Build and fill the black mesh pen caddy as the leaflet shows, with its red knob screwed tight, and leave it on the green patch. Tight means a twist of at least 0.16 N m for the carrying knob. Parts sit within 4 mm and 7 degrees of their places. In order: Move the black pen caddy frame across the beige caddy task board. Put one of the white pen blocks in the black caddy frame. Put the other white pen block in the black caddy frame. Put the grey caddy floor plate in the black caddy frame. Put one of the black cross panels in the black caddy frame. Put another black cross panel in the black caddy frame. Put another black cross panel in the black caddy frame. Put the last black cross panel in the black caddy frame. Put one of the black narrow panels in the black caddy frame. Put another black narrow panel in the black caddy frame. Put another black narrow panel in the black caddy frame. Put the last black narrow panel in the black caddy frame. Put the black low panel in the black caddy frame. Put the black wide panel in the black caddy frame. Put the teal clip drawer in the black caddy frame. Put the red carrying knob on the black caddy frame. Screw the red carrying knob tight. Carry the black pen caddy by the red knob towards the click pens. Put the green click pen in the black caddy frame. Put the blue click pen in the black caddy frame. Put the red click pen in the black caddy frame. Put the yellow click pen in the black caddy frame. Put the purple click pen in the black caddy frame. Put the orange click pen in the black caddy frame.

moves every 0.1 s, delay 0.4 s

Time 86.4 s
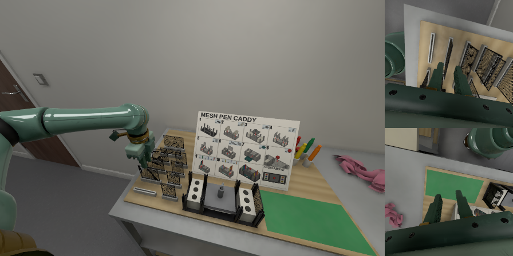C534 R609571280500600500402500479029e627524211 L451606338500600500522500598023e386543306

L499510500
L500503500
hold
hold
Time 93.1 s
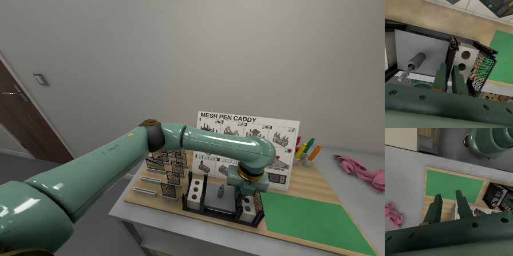C534 R609571280500600500402500479029e627524211 L539617310500600499598499479013e467559324

L484457507500492500500
L474469512500486500500
L466483516500482500510
L462495518499481501500
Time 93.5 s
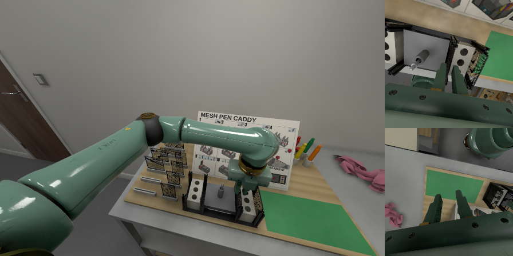C534 R609572280500600500402500479029e627524211 L537605310501600499598499481013e466551325

L462501518499480501500
L463504517500480500500e463501503
L463504517500480500500e463502501
L462503517500481501500e462502500
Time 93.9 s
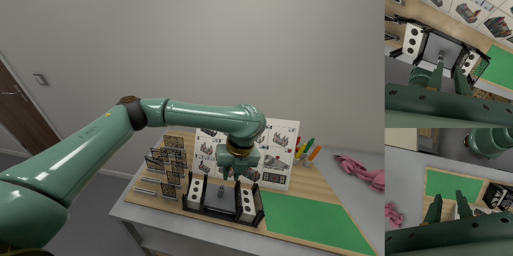C534 R609572280500600500402500479029e627524211 L527596316501600500600499501023e457543327

L462504517500481501500e463499498
L463504518500481500500
L463502518500480500500
L462503516500480501500
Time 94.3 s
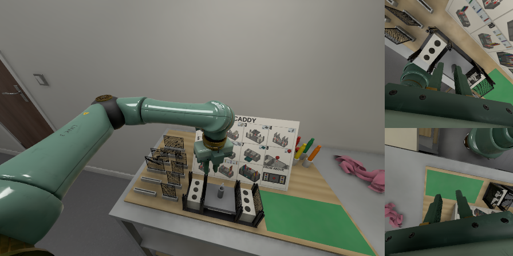C534 R609572280500600500402500479029e627524211 L509598324501600500595499532023e436543329

L463503517500481501500
L464504517500481500500
L464504517500481500500
L463503517500481501500
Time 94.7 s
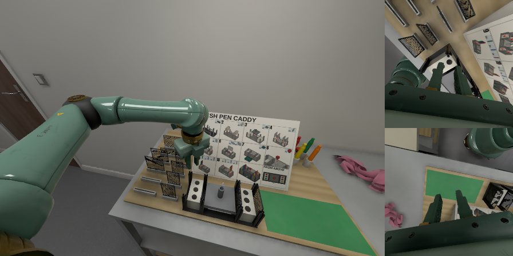C534 R609571280500600500402500479029e627524211 L496599331501600500583499555023e424543327

L463503518500480501500
L463503518500480500500
L463504517500481500500
L463503517500481501500
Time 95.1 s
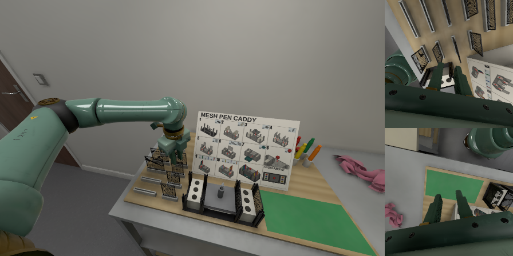C534 R609571280500600500402500479029e627524211 L480601338501600500565499576023e410543323

L464504516500481501500
L472508513501485500500
L481512509501490500500
L490508505500495500500
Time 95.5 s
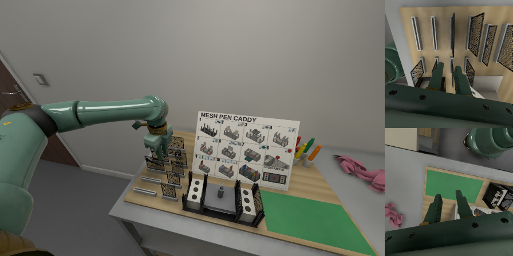C534 R609571280500600500402500479029e627524211 L465603346501600500540500591023e399544317

hold
L500500499
hold
L500502499
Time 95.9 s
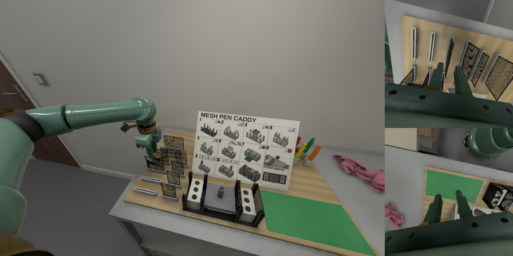C534 R609571280500600500402500479029e627524211 L454606351500600500522500598023e393546312

L501512499
L501522498
L501523498
L500518499
